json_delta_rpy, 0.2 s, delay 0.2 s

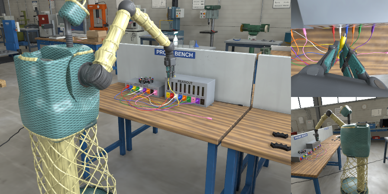R 816 -235 244, 7 -3 -100, -27 -96 1, 13. Base. Camera -948 -1403 774, 73 60 -32, 63 -78 -2

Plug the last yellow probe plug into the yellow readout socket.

{"arm": {"position": {"x": 0.9, "y": 16.8, "z": -44.7}, "rotation": {"roll": 0.1, "pitch": 0.0, "yaw": 4.9}, "grip": 0.00}}
